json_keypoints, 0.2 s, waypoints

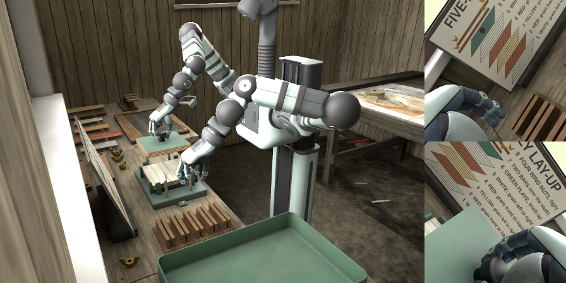R 461 -28 180, -1 0 -100, 100 1 -1, 16, tips 13 23 104, 20 52 105, 5 51 105, -9 36 47. L 477 292 178, -1 0 -100, -98 18 1, 32, tips 13 -17 104, 20 -62 105, 5 -62 105, -8 -34 55. Base. Camera 757 994 611, -40 -83 -40, -90 44 -3
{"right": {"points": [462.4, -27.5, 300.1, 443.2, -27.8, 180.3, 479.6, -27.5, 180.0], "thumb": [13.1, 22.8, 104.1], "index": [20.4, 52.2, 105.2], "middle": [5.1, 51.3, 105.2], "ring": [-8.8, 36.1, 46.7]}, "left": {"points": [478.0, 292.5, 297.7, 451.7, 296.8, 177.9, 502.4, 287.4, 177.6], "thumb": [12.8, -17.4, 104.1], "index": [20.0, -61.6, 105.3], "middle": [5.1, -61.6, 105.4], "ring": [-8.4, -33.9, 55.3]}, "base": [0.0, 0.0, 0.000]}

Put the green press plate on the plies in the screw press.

{"right": {"points": [463.8, 1.0, 282.7, 452.7, 1.0, 162.8, 474.1, 1.0, 162.7], "thumb": [13.8, 32.3, 101.9], "index": [18.4, 47.2, 103.2], "middle": [4.7, 46.6, 103.2], "ring": [-8.7, 36.0, 46.9]}, "left": {"points": [477.7, 292.6, 297.7, 451.5, 296.9, 177.9, 502.1, 287.6, 177.5], "thumb": [12.9, -17.7, 104.1], "index": [19.4, -60.9, 105.3], "middle": [4.8, -61.4, 105.4], "ring": [-8.4, -34.0, 54.9]}}
